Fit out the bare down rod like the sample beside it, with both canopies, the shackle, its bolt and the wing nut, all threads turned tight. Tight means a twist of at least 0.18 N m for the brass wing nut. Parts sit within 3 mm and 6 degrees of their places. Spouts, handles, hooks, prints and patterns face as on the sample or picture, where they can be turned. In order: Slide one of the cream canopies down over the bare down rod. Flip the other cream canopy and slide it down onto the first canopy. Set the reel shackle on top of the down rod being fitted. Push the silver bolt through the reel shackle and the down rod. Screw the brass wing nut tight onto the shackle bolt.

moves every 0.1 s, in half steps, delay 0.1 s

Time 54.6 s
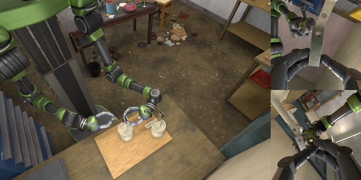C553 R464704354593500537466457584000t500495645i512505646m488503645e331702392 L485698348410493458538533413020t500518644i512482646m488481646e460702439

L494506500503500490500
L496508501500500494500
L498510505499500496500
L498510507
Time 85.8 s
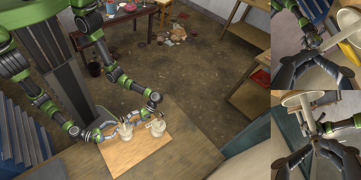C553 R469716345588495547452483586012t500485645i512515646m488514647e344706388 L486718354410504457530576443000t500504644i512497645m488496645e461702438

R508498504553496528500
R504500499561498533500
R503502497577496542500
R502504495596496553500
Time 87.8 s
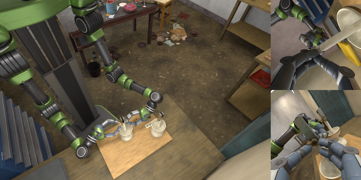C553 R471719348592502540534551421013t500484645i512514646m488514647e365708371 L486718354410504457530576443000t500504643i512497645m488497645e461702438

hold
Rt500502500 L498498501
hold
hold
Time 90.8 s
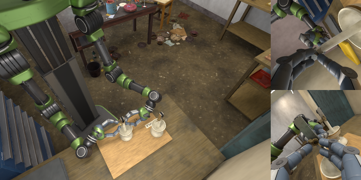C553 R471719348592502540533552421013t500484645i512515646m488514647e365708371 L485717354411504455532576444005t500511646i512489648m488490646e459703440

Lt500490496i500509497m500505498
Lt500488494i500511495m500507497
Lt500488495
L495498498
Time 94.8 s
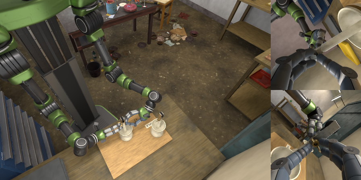C553 R473718346590490542520423439014t500484645i512515646m488516647e363709372 L485718353411504455532577444002t500510645i512488647m488493645e459703440

R492500507628496564500
R492500507626494565500m500496499
R492498507626494565500
R494496506607494555500
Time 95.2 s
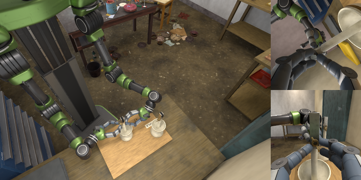C553 R472719347592496538538500407013t500484645i512515646m488514646e366708370 L485718353411504455532577444002t500510645i512488647m488494645e459703440

R496496506568496535500
R494498502510500505500
R489500493447504472500
R484502486403508448500m500499500
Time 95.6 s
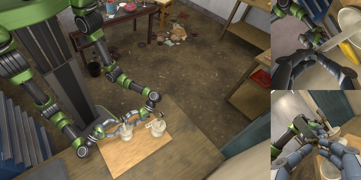C553 R472719348592501539534546418012t500484645i512515646m488512646e365708371 L485718353411504455532577444002t500510645i512488647m488494645e459703440

R481502483379508437500
R479500484374506433500m500501500
R480498486372502436500m500502500
R485496488372500436500
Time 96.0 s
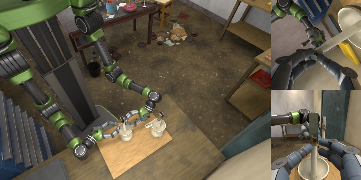C553 R469719345593493536534479409011t500484645i512515646m488512646e364709371 L485718353411504455532576444002t500510645i512488647m488494645e459703440

R492494490371500438500m500502501
R495494493369502439500
R497492497368504441500
R498490501369506443500
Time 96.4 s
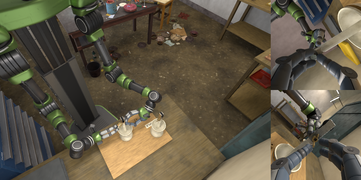C553 R468718343589488544511412454013t500484645i512515646m488514647e361709374 L485718353411504455532577444002t500510645i512488647m488494645e459703440

R496490501369508443500
R495490504368508441500
R493492505371510438500
R496492506383508440500
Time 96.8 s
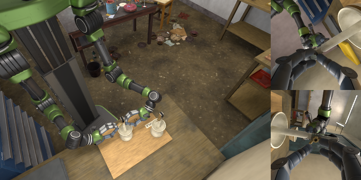C553 R468717344587494548471414542013t500484645i512515646m488514647e350708385 L485718353411504455532576444002t500510645i512488647m488494645e459703440

R496496506403508448500
R498498505418508455500
R497500503429506462500
R509500507449506472500
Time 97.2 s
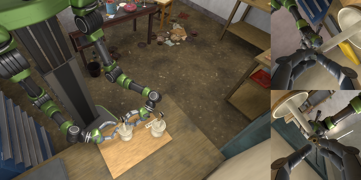C553 R468716345587495548453464581013t500484645i512515646m488514647e345706389 L485718353411504455532576444002t500510645i512488647m488494645e459703440

R524500513
R527498516505500502500
R519498510534498517500
R508500504553496528500
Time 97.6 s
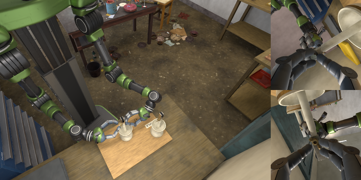C553 R471716347588495548452478585013t500484645i512515646m488515647e345707387 L485718353411504455532576444002t500510645i512488647m488494644e459703440

R504502501561498533500
R503502497577496542500
R502504495598494554500m500498499
R500506494618492562500
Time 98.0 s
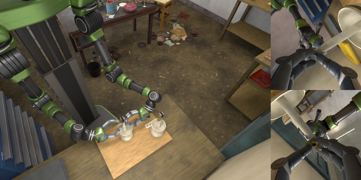C553 R472716347588494548458443571013t500484645i512515646m488515647e347707385 L485718353411504455532576444002t500510645i512488647m488494645e459703440

R500508494628492564500
R499508498629492564500
R498506501629492562500
R495506504629492562500 L496496499
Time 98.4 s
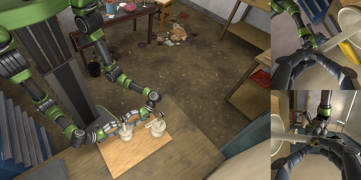C553 R473717346588492547487401507012t500485645i512515646m488514646e357709378 L485718353411504455532577444002t500510645i512488647m488494645e459703440

R495504504631494561500
R494504506629496562500
R494502506629498562500
R493502509627496563500
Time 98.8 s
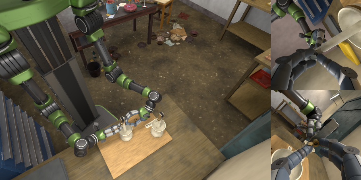C553 R473718347591491541526436428013t500484645i512515646m488514646e365708371 L485718353411504455532577444002t500510645i512488647m488494645e459703440

R493500509628496564500
R494498506626494565500i500499500
R494498506624494566500
R496498506595494551500
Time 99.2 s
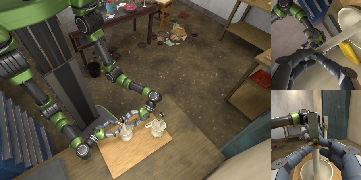C553 R472718348593497538538507408013t500484645i512515646m488514646e366708370 L485718353411504455532577444002t500510645i512488647m488494645e459703440

R495498504554496527500i500499501
R496498501520498510500
R496500501
hold
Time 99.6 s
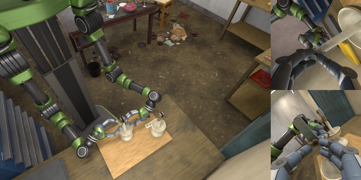C553 R472718348592501540534552422012t500484645i512514647m488514646e365708370 L485718353411504455532577444002t500510645i512488647m488494645e459703440

hold
R495502498469504484500
R491504493424506461500i500500499
R484504486390508444500
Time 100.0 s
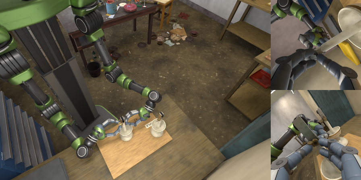C553 R471718348592501540534548419012t500484645i512514647m488514646e365708370 L485718353411504455532577444002t500510645i512488647m488494645e459703440

R481502483377508436500
R479500484374504435500
R482496485372500436500
R490494489371498438500
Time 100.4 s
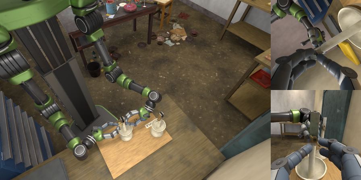C553 R469719345593493537533472410012t500484645i512514646m488514646e364709371 L485718353411504455532577444002t500510645i512488647m488494645e459703440

R495492491369500439500
R497492497370500441500
R497492499368502441500
R496492501369504443500
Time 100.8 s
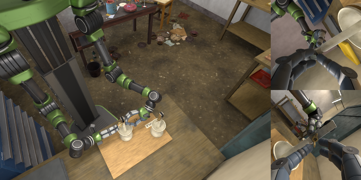C553 R468718343589490544509408461012t500484645i512514646m488514646e361709375 L485718353411504455532577444002t500510645i512488647m488494645e459703440

R496490501368506441500
R495490504369508439500
R494490506372508436500
R494494506388508443500
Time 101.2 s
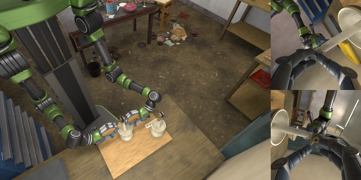C553 R468717343587495549473412539012t500484645i512514646m488514646e352708383 L485718353411504455532577444002t500510645i512488647m488494645e459703440

R495498504408508450500
R497500503425506457500
R501500504436506464500
R514500510455504476500
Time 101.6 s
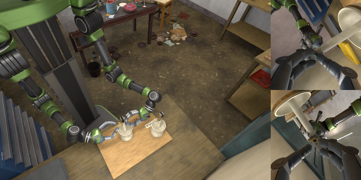C553 R468716345587496549453468582012t500484645i512514646m488514646e345706388 L485718353411504455532577444002t500510645i512488647m488494645e459703440

R525498516480504490500
R524498515513500508500
R514500510542498521500m500500501
R510502505558498530500m500501501
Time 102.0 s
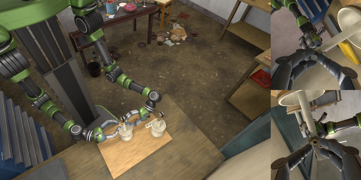C553 R471716347588496548452476585012t500484645i512514646m488514645e345707387 L485718353411504454532576444001t500511645i512489647m488495644e459703440

R509502501566498536500
R510502498585496548500
R509506497607494559500m500500502
R507508495622494567500m500500502
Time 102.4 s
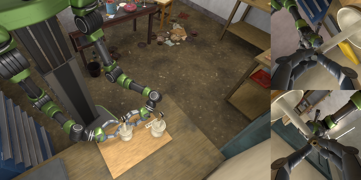C553 R472716347587494548458440568013t500484645i512514646m488515645e347707385 L486718354411505454532576444001t500511645i512489647m488496644e459703439

R506510498626492567500
R504510501628492566500
R503510503630492566500
R502510506630494566500m500497501
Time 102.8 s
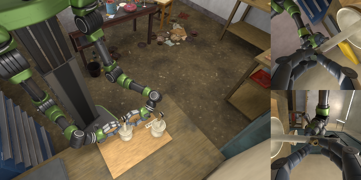C553 R472717346588490546493401493014t500484645i512514646m488517647e359709376 L486718354411505454533577445001t500510645i512488647m488496644e459703440

R501510508630494566500m500496500
R502508510630496566500m500495500
R500506511630496566500m500494499
R498504511629494568500m500493499
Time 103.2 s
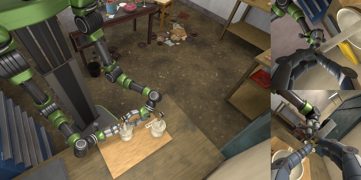C553 R472718346591489541523431431014t500484645i512514646m488518648e364709372 L485718354411505454533577445000t500509644i512487648m488497643e459703440

R495500510627492569500m500498499
R493500509627492569500m500501499
R492500507621492565500i500501501m500502500
R494500506584494544500 L496496499
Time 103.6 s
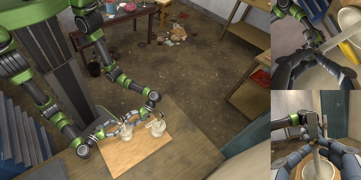C553 R472718348593498538538512408011t500484645i512513646m488513646e366708370 L485718353411505454532577444000t500509645i512487648m488497643e459703440

R495502504537498519500i500502501
R493504498471502485500i500503501
R487506492419506459500
R482504485385508442500
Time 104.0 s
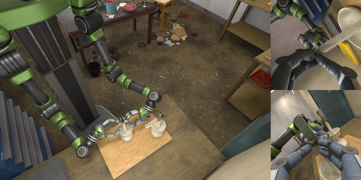C553 R472718348592501539535545417012t500484645i512513646m488514647e365708370 L485718353411504455532577444000t500509645i512487648m488498643e459703440

R479502484374506435500
R479500484372504434500i500500499
R484498486372500436500i500499500
R490494489371498438500
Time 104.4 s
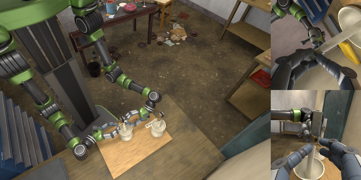C553 R469719345592491538530456416013t500484645i512515646m488514647e363709372 L485717353411504455532576444000t500509645i512487648m488498643e459703440

R495492493370498441500
R497492497368500441500
R497492499368504441500
R496490501368506441500
